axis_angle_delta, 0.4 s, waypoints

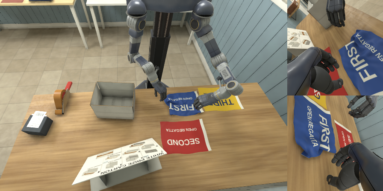R 435 -53 885, 24 -8 -97, 54 84 7, 31, tips 15 24 124, 21 70 125, 4 70 126, -12 70 122, -28 73 110. L 542 200 939, 0 0 -100, 0 100 0, 27, tips 15 -26 124, 21 -68 126, 4 -68 125, -12 -68 122, -28 -70 109. Base. Camera 973 -227 1745, -54 6 -84, 5 100 3

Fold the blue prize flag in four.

right position: -3.5 8.8 2.9; rotation: 0.01 0.43 0.90 27.2; gripper: 3.1; thumb: 0.0 0.0 -0.1; index: 0.0 0.1 0.0; middle: 0.0 0.0 -0.1; ring: 0.0 0.0 0.0; little: 0.0 0.0 0.0
left position: 0.0 0.0 0.1; gripper: 2.7; thumb: 0.0 0.0 0.0; index: 0.0 0.0 0.0; middle: 0.0 0.0 0.0; ring: 0.0 0.0 0.0; little: 0.0 0.0 0.0
base: 0.0 0.0 0.0
